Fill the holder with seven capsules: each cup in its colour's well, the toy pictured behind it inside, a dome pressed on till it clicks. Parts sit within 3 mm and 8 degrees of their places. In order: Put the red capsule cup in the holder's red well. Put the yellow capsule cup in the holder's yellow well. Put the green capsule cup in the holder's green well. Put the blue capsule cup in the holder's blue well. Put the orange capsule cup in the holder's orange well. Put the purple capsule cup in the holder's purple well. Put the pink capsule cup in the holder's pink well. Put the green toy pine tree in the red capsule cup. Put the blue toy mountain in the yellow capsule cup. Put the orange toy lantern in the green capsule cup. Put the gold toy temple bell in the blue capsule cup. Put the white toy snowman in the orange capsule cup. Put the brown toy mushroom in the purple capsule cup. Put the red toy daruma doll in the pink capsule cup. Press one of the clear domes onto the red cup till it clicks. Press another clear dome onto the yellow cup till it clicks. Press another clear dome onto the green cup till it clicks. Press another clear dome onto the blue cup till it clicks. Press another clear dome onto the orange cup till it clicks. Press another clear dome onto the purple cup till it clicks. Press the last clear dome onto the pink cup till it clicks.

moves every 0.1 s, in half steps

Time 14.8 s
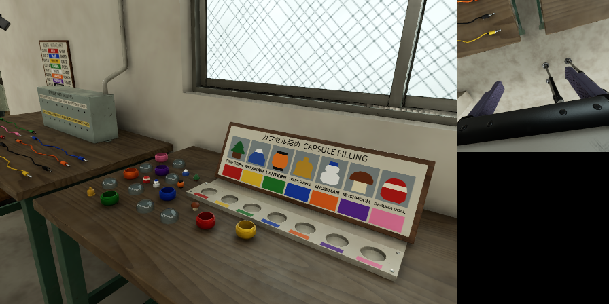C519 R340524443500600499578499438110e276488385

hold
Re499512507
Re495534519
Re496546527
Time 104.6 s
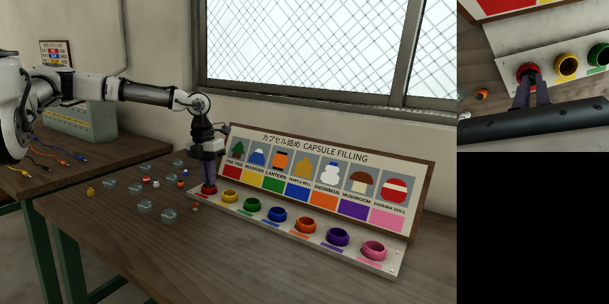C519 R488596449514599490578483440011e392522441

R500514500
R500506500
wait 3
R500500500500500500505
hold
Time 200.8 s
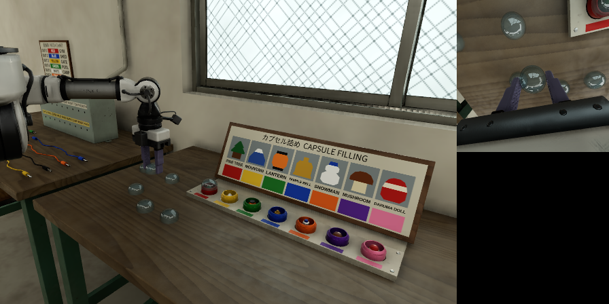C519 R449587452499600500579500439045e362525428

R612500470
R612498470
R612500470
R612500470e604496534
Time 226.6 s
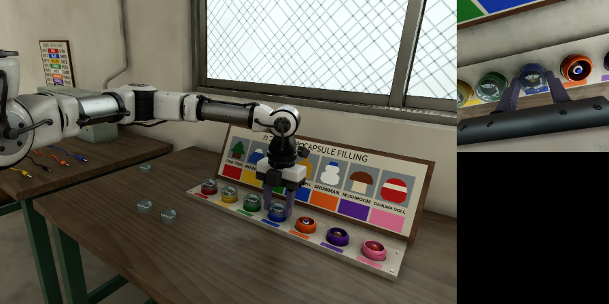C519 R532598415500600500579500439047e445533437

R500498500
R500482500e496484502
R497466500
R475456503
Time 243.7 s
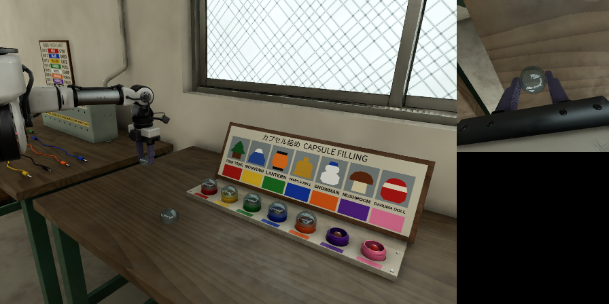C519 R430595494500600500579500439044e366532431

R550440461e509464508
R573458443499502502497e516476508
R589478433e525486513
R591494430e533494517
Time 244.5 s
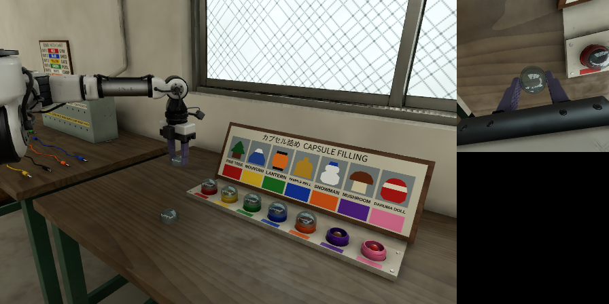C519 R464588468499600500579500439044e378526437

R590504429e560504521
R591500430e564500519
R592500428e573500518
R590502429e573502516
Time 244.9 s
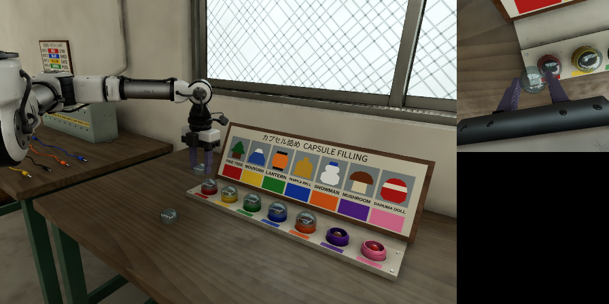C519 R483588453499600500579501439044e392526441

R591498430e575500512
R591500430e585502510
R592502428e591504505
R592498428500500497500e590500501
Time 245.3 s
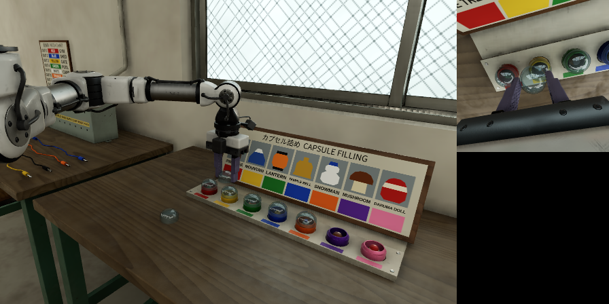C519 R502588439499600500579501439044e410526443

R590502429e592500495
R591498430
R591500430
R592496428
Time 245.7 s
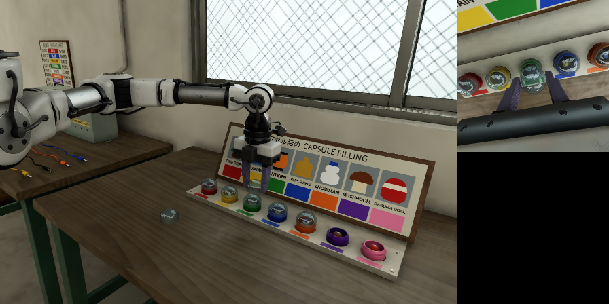C519 R521588424500600500579500439044e429527441

R591500427e597500473
R591500430e598496466
R591500430e598494459
R590502429e595500454
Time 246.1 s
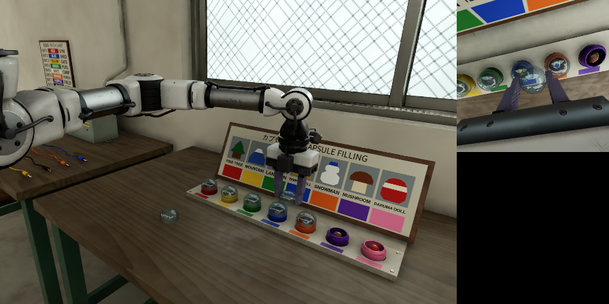C519 R539588410499600500579501439044e450527434

R592498428e593502447
R590500429e589504441
R580512437e578510443
R569520448e566514445
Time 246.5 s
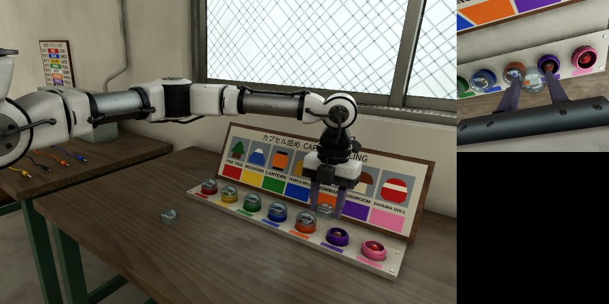C519 R557589396499600500579501439044e469527422

R548530464e546514460
R528534479
R514522493
hold
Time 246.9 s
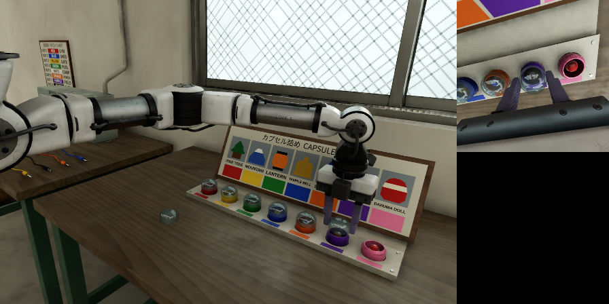C519 R562595392500600500579500439046e476530416

R500500500500500500505
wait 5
R498502499
R498504499
R497508500
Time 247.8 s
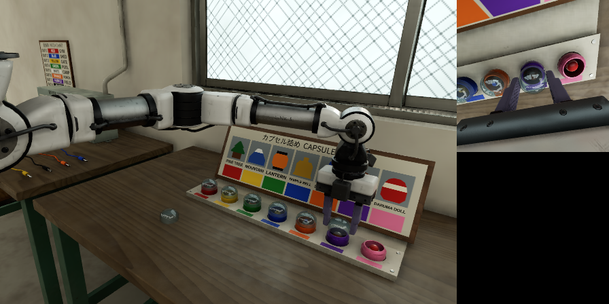C519 R562595392499600500579500439047e476531416

R500512500500500500504
R500512500
R500510500
R500508500
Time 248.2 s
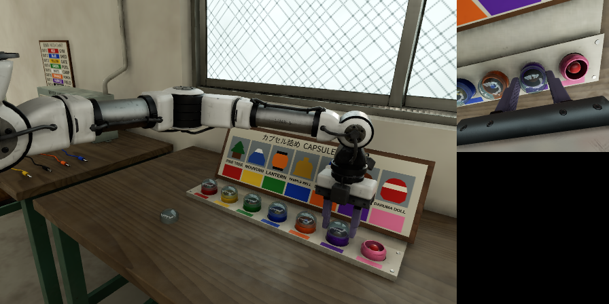C519 R562597392499600500579501439048e475532416

R500506500
hold
R500502500
hold
hold
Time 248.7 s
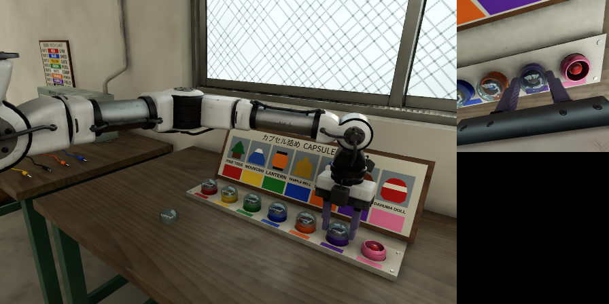C519 R562598392500600500579501439048e475532416

R500500500500500500490
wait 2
R500506500
R500510500
R500516500
R500522500
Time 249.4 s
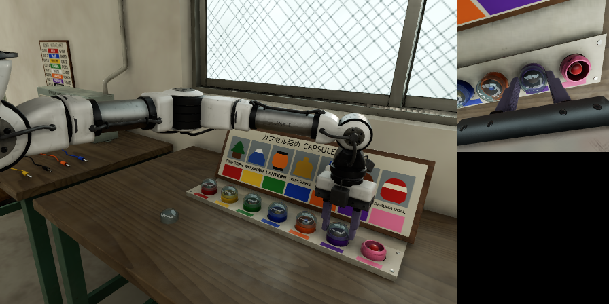C519 R562598392500600500579500439047e475533416

R500528500
R500532500
R500532500
R500532500
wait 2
R500516500500500500515
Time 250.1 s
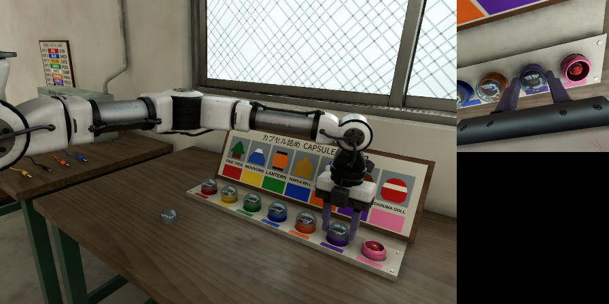C519 R562598392500600500579500439047e476533416

R500504500
R500500500
R500494500
R498476499e499484502
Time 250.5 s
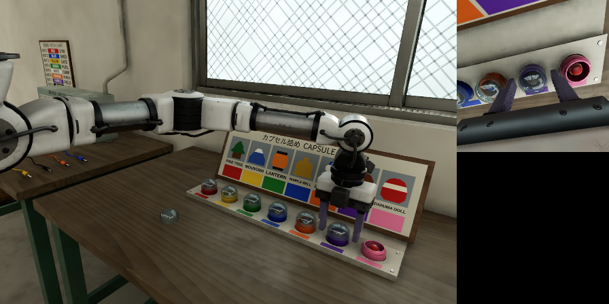C519 R562598392500600500579500439062e475533416

R494464501e495472506
R474456507
R447460514
R420470522
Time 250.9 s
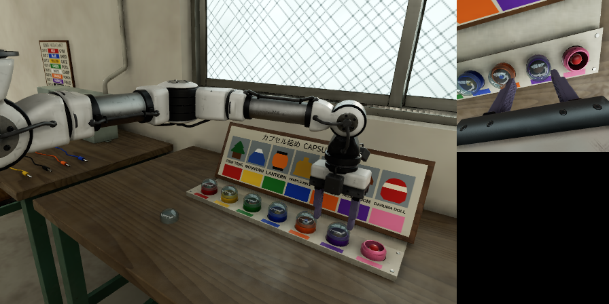C519 R557590393500600501579500439062e471528421

R402486525e418492562
R392498528499500502500e408496562
R390500526e403496555
R390502526e400500550
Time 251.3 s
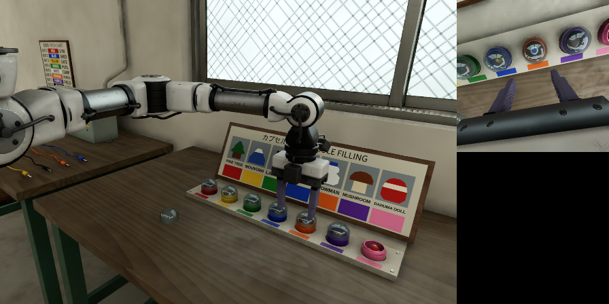C519 R536588398501600500579500439062e452527433

R389504528
R389502528
R389504525
R390502526
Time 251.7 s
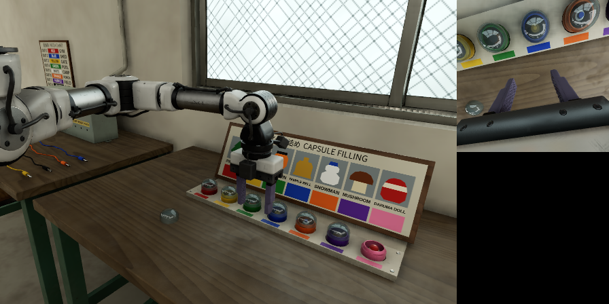C519 R513588403501600500579499439062e430528441

R390502526
R390502526
R390502526500500503500
R391502529
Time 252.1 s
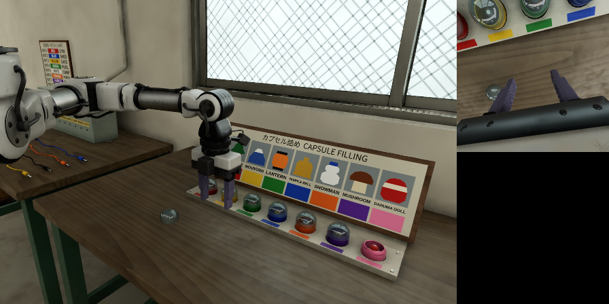C519 R491588409501600500579499439062e407530443

R392502528
R400502524
R413506521
R432510517
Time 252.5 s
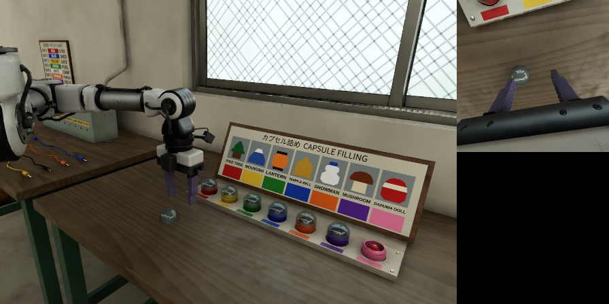C519 R470589414501600500579499439062e383531438

R453514510
R476510507
hold
R500500500
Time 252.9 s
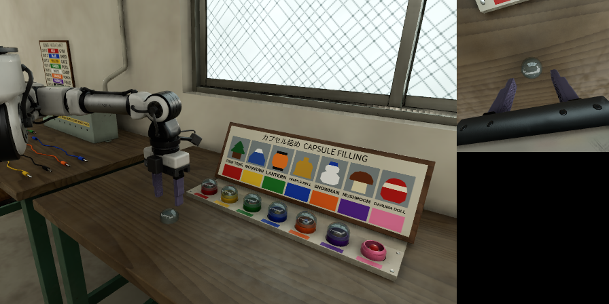C519 R464591415500600499579500439062e376532435

hold
R500504500
R500520503e503468503
R499536504
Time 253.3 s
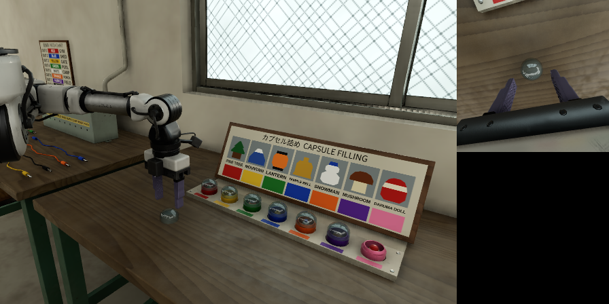C519 R464593416500600500579500439062e376530436

R497548503
R499552502
R499544502
R500530500
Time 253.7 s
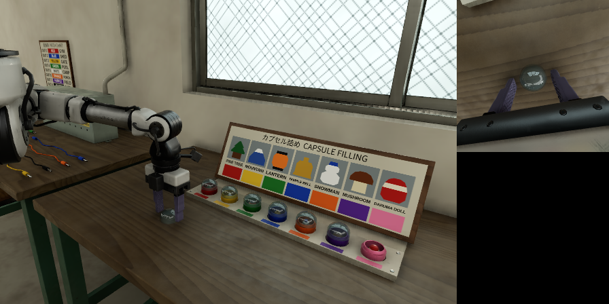C519 R463603416500600499579500439062e376533436

R500514500
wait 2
R500500500
R500500500500498500479
hold
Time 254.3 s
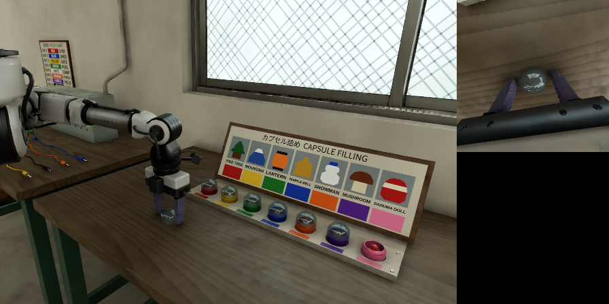C519 R463604416500600500579500439062e376534435

hold
hold
hold
hold
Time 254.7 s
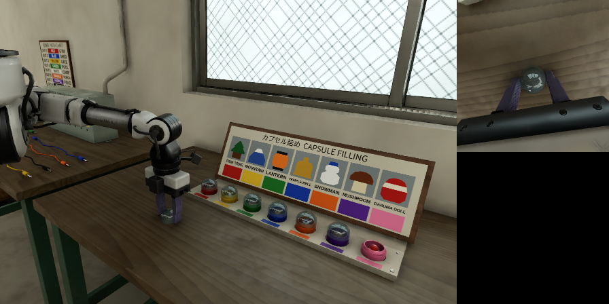C519 R463604416500600499579500439045e376534435

R500498500
R500482500
R501462498e502476501
R514442496
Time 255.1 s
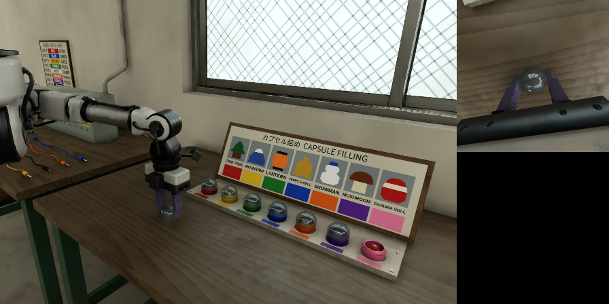C519 R464600416500600500579500439044e376532436

R532432490
R561442480
R588460471
R603480466
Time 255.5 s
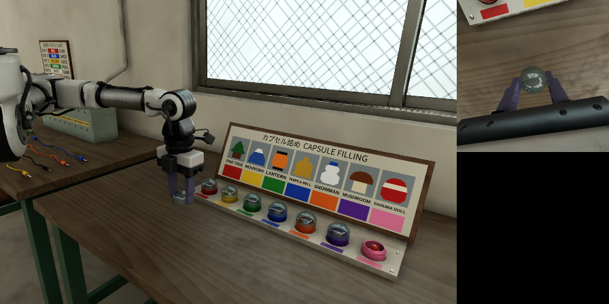C519 R475589412500600500579500439044e389528440

R609492465e626488520
R609498465e626490510
R609500465e620494502
R609500465
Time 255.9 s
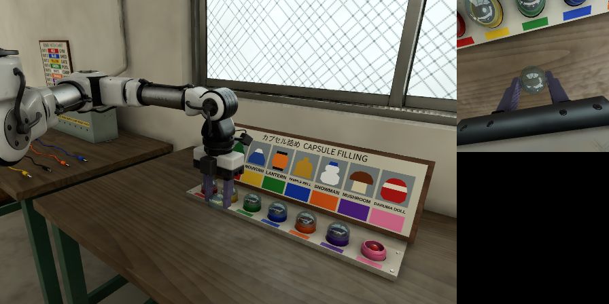C519 R497588405499600500579501439044e416526443

R608500467
R609498465
R609500465e605500473
R608500467e603500466
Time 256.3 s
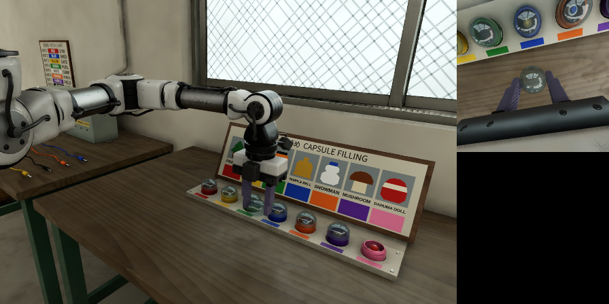C519 R520588398499600500579501439044e439527439

R608498467
R608500467500500497500
R608500467
R609500468
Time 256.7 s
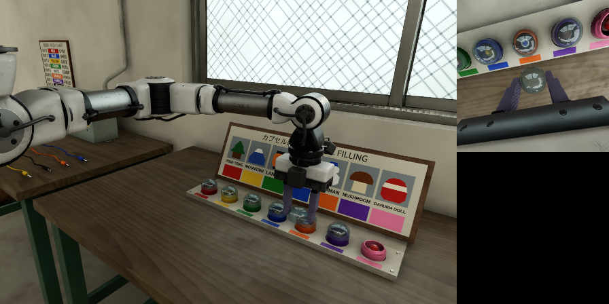C519 R542588391499600500580500439044e460528429

R610498466
R609500468
R606502468
R597510471e574492416
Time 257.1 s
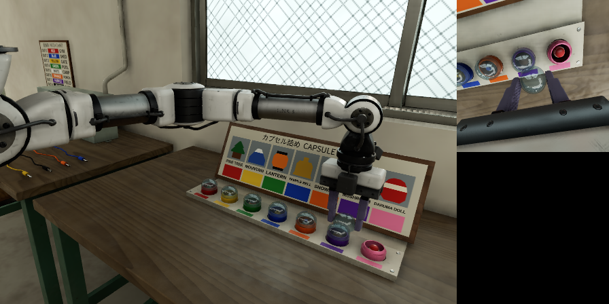C519 R564588384499600500580501439044e479529413

R583520475e564494418
R558528486
R533534494
R514524501
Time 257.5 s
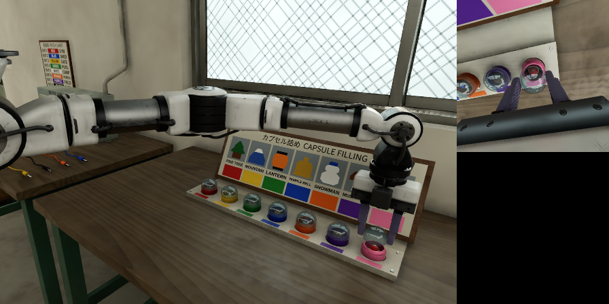C519 R577593380499600500580501439045e489530399

hold
R500500503500500500505
hold
R500500500
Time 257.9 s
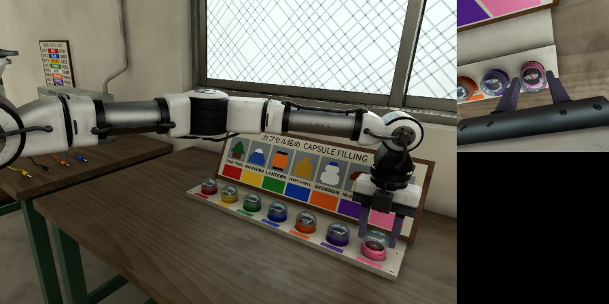C519 R577595380500600500580500439047e489531399

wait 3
R500500500500500500504
hold
hold
R497502500
R496504499
R497506500
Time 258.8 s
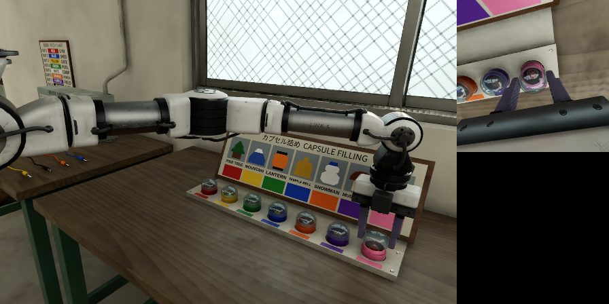C519 R577595380500600500580500439048e489531399

R500506500
R500506500
R500506500
R500508500
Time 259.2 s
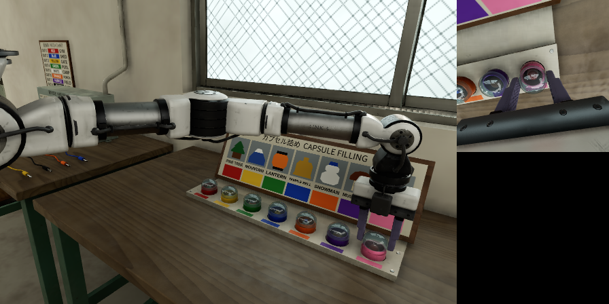C519 R577596380500600500580500439048e489532399

R500508500
R500508500
R500506500
R500504500
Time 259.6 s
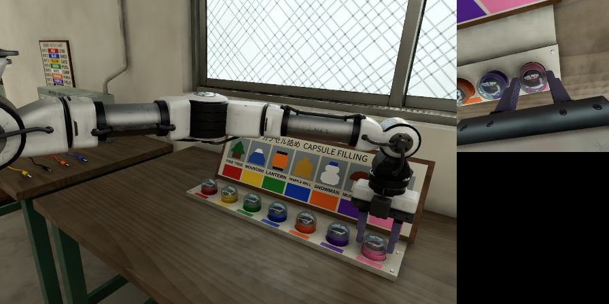C519 R577598380499600500580500439048e489533399

hold
hold
R500500500500500500490
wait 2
R500506500
R500512500
R500516500
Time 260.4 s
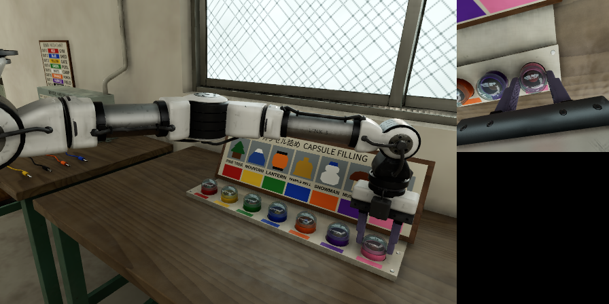C519 R577598380500600500580500439048e489533399

R500522500
R500528500
R500532500
R500534500
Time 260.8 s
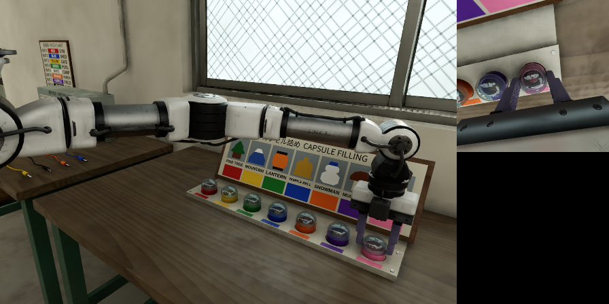C519 R577598380500600500580500439048e489533399

hold
hold
R500516500500500500516
R500504500
R500500500
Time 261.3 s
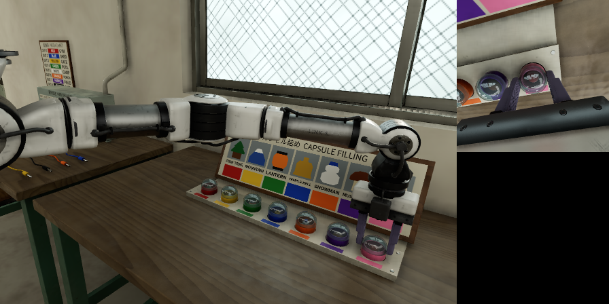C519 R577599380500600500580501439055e489533399

R500498500
R500478500
R500458500e496472505
R497434500e498462506
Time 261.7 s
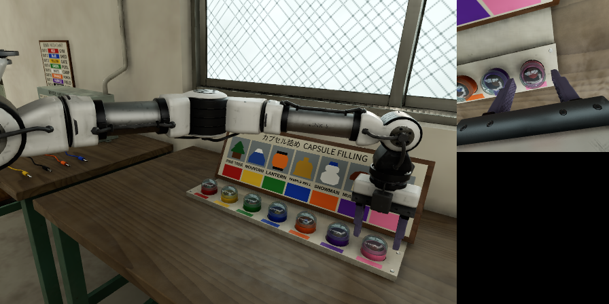C519 R577593380500600500579500439064e489531400

R494418501e499456504
R484402497e491452514
R469398493e480446525
R441410490
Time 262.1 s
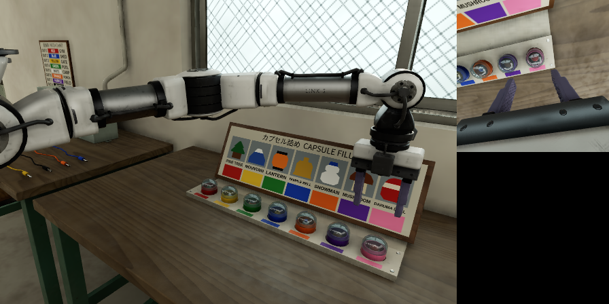C519 R572573379500600500580500440064e486521403

R415432487
R396462485
R386486481e430488572
R382502480
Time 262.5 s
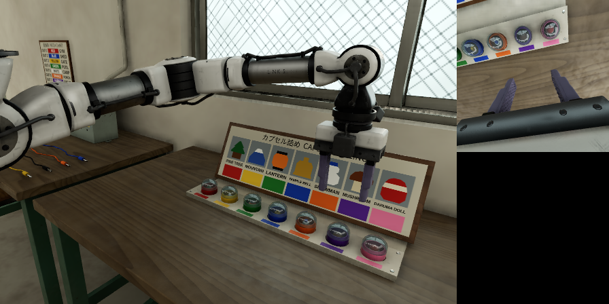C519 R551566376501600501580500439064e474516417

R383504479
R383504479
R384504480e435498545
R392502484e437494539
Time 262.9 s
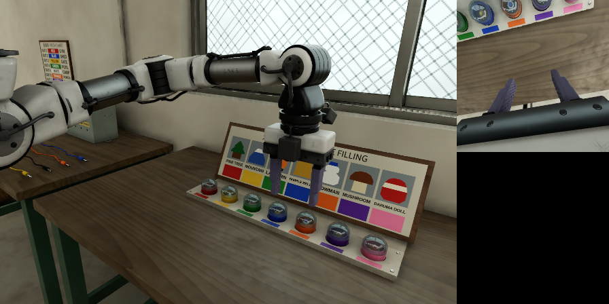C519 R527566372501600501580500439064e459516428

R405502484
R425502488
R445504488
R469502493
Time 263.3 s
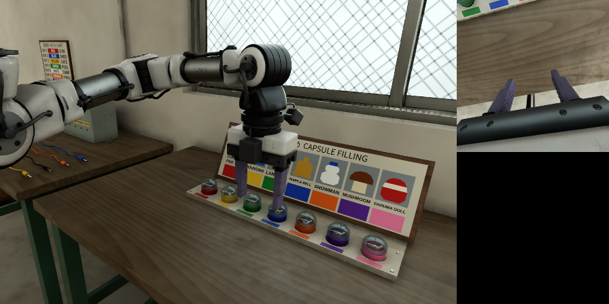C519 R513566369501600500580500439064e450516433

hold
hold
hold
hold
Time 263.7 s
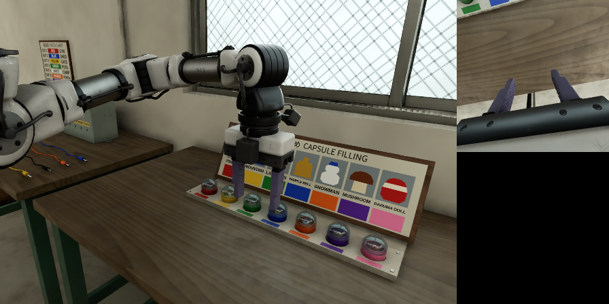C519 R512566369500600500580500440064e449516434

hold
hold
hold
hold
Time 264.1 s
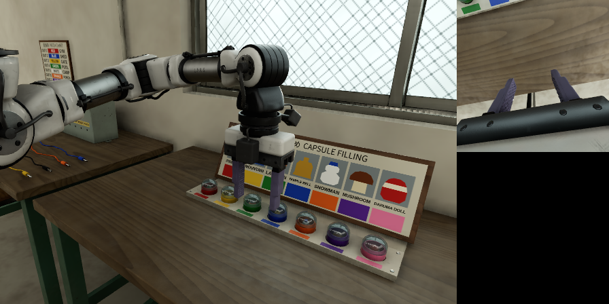C519 R512566369500600500580500439064e450516434

hold
hold
hold
hold
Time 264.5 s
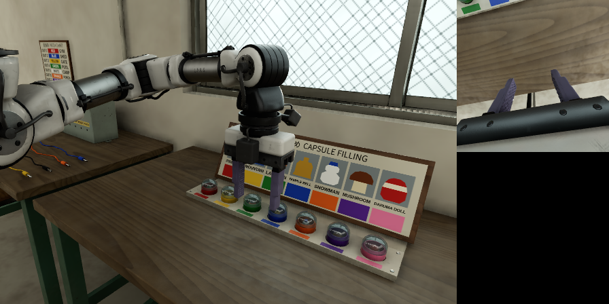C519 R512566369500600500580500439064e450516434

done
